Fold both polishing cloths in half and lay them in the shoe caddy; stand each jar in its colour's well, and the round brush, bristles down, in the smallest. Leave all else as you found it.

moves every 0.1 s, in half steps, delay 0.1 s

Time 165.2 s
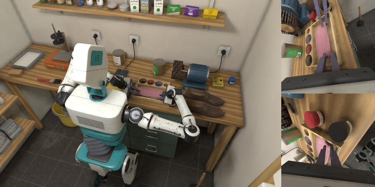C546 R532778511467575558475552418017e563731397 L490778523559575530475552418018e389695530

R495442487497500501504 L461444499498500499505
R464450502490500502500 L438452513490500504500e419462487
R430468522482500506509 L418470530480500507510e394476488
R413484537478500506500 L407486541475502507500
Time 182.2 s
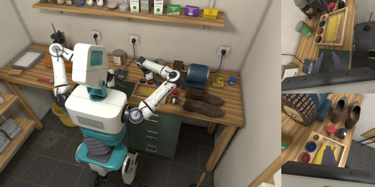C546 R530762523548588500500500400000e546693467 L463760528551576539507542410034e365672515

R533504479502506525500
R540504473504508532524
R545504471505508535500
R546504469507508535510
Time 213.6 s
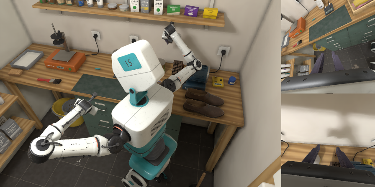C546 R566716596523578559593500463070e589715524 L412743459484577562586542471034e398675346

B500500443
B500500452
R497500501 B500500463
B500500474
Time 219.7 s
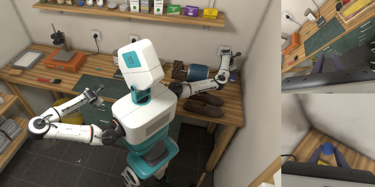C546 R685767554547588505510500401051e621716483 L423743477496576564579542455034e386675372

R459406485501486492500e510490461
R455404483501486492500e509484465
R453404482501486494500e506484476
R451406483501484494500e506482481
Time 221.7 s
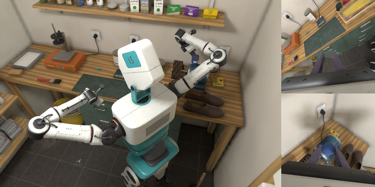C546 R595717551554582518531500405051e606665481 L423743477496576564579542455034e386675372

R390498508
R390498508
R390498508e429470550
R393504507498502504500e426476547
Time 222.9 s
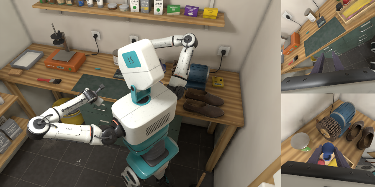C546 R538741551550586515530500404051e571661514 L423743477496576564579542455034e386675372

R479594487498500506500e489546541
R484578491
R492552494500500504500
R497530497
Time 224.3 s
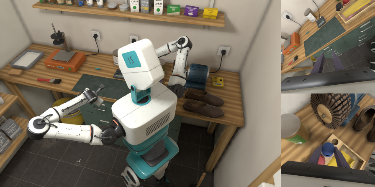C546 R533767548545588514530500404051e566671523 L423743477496576564579542455034e386675372

R499532497
R500532500
R500524500500500500511
R500514500
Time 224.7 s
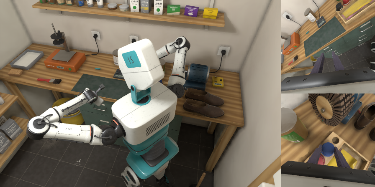C546 R532774547546588514530500404051e563672525 L423743477496576564579542455034e386675372

hold
hold
hold
hold
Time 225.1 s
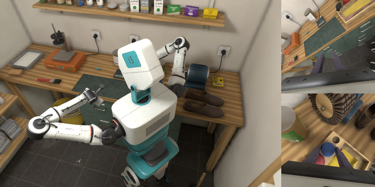C546 R532775547546588514530500404062e562673526 L423743477496576564579542455034e386675372

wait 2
R498488499
R498474499
R496454500
R498438506500502500495
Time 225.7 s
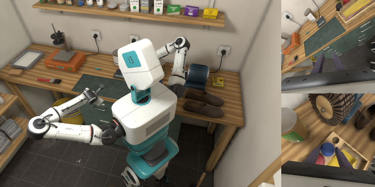C546 R532772547546588514530500404062e563672525 L423743477496576564579542455034e386675372

R510432524498512504500
R522434544499522508488
R536442559498528510500
R541450567498530510496e537516494
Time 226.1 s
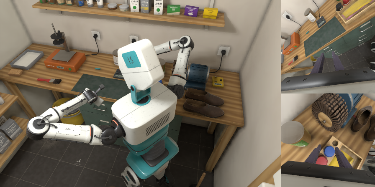C546 R533760551544589511524500403060e569669521 L423743477496576565579542455034e386675372

R543460577500530511500
R545470584500528511500
R546480587501522509500
R545490589503518508500
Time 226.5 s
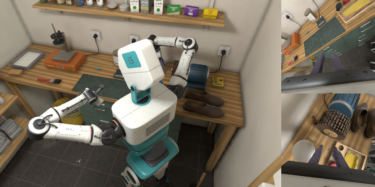C546 R543749568536593499499499400046e575672521 L423743477496576565579542455034e386675372

R546496591503516508500
R546502591503516508500
R549506588503516508500
R558510579503516508500
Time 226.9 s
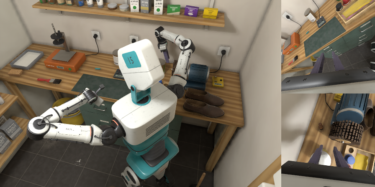C546 R553747587529596495485499401046e570677526 L423743477496576565579542455034e386675372

R575516558505512504500
R590522534504506502500
R596528508
R593530490
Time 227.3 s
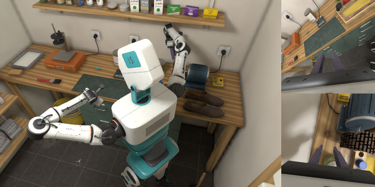C546 R569750600523597493476499403046e567685530 L423743477496576564579542455034e386675372

R578534485
R559538488
R534534493
R514524497
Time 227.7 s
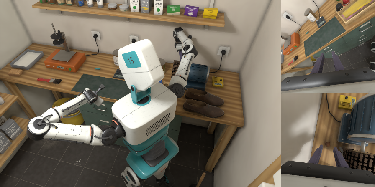C546 R586758597524597494476500403046e579688527 L423743477496576564579542455034e386675372

R504512500
hold
R500502500
hold
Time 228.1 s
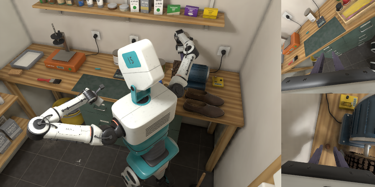C546 R588761597524597494476500403046e580689527 L423743477496576564579542455034e386675372

hold
hold
R500512500
R501526498500500500491
R503540499e510520502
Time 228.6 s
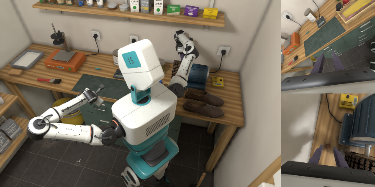C546 R588763597524597494476500403046e580689527 L423743477496576564579542455034e386675372

R504548500500500500487
R504544500
R502530501
R500514500
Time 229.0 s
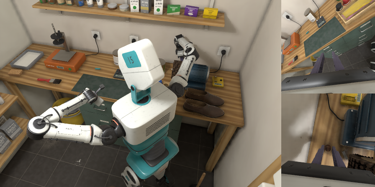C546 R589772597524597494476500403033e581693527 L423743477496576564579542455034e386675372

R500504500
hold
R500500500500500500467
hold
hold
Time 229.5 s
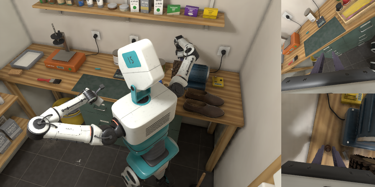C546 R589774597524597494476500403033e582694527 L423743477496576564579542455034e386675372

hold
hold
hold
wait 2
R500490500
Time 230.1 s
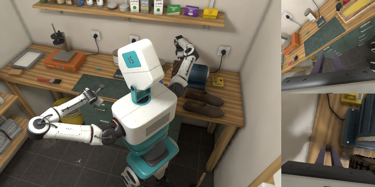C546 R589774597524597494476500403021e582694527 L423743477496576564579542455034e386675372

R499474502
R497452503
R490434502
R476424505
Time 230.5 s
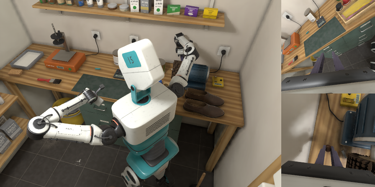C546 R589766597524597494476500403021e581692527 L423743477496576564579542455034e386675372

R459420509
R443422512
R431428514
R423432506
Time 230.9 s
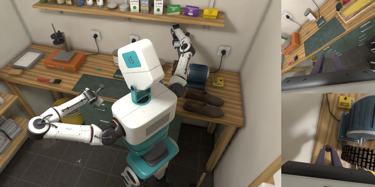C546 R581751599524597494476500403021e574686528 L423743477496576564579542455034e386675372

R419438496500498500500
R423452472500492500500
R429468448500486500500
R437484428499482502500e560466462
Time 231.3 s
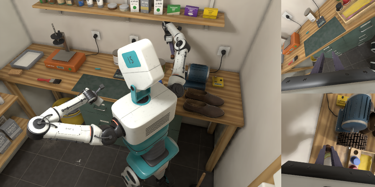C546 R563738598525597495479500402021e565679528 L423743477496576564579542455034e386675372

R442498417499480502500
R446506412497480501500
R450508409497480501500
R456514405497482501500
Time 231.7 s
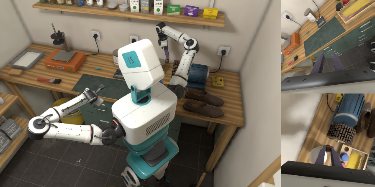C546 R551736581525597499493501400021e577672520 L423743477496576564579542455034e386675372

R465524403497484501500
R480534404
R494544406e552534485
R506556409
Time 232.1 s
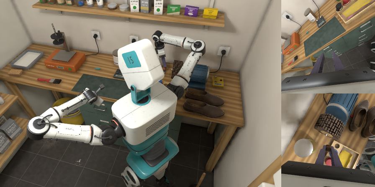C546 R543742558525597502505501400021e587673515 L423743477496576564579542455034e386675372

R513564419497500501500
R517570444
R516572472
R511556489
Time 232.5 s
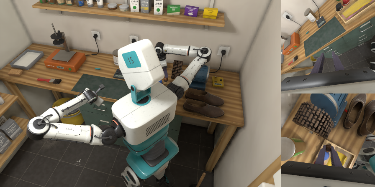C546 R546756543525597502505501400021e597684513 L423743477496576564579542455034e386675372

R503532497
R500516500
hold
R500502500
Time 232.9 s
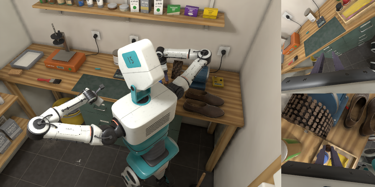C546 R547762543525597501505500400021e599689513 L423743477496576564579542455034e386675372

hold
R500502500
hold
hold
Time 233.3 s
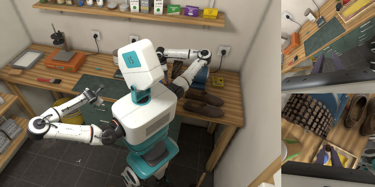C546 R547763543525597501505500400021e599689513 L423743477496576564579542455034e386675372

hold
R498506499
R496514498
R498524499
R501532498
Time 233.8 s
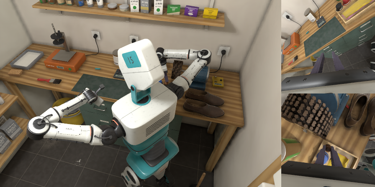C546 R546764543525597501505500400021e599689514 L423743477496576564579542455034e386675372

R499530497
R500522500500500500512
hold
R500502500
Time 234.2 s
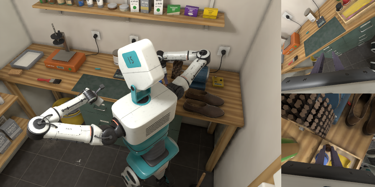C546 R546770542525597501505500400021e598690515 L423743477496576564579542455034e386675372

hold
hold
hold
hold
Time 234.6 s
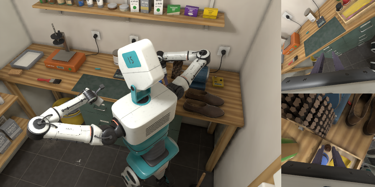C546 R546771542525597501505500400033e598690515 L423743477496576564579542455034e386675372

hold
R498490499
R498478499
R496456500
R493440501500500500514
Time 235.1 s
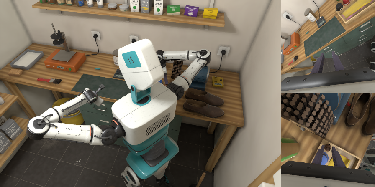C546 R546767542525597501505500400033e598689514 L423743477496576564579542455034e386675372

R480428500501496498500
R465424500501494494536
R450424500499492491500
R441426501499490491522
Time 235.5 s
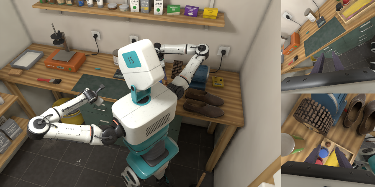C546 R541751542528596503508500400069e593679513 L423743477496576564579542455034e386675372

R444434500501490492500
R452446499501492494506
R468462499500494496500
R480478500
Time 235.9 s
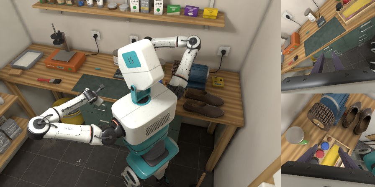C546 R529738542533594505515500401090e578664514 L423743477496576564579542455034e386675372

R491490501
R497498501500500500500
hold
hold
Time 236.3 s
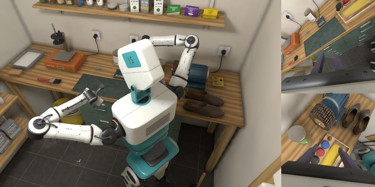C546 R527736542534594505515500401090e574662514 L423743477496576564579542455034e386675372

R502500501
hold
hold
hold
hold
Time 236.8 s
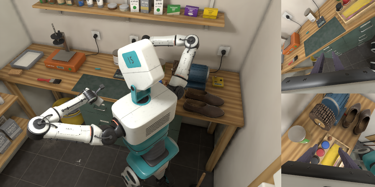C546 R528736543534594505516500401090e575662514 L423743477496576564579542455034e386675372

hold
hold
hold
hold
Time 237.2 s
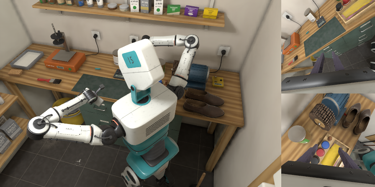C546 R528736543534594505515500401090e575662514 L423743477496576564579542455034e386675372

hold
hold
hold
hold
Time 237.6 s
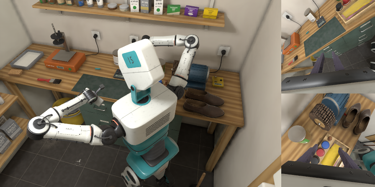C546 R528736543534594505515500401090e575662514 L423743477496576564579542455034e386675372

done
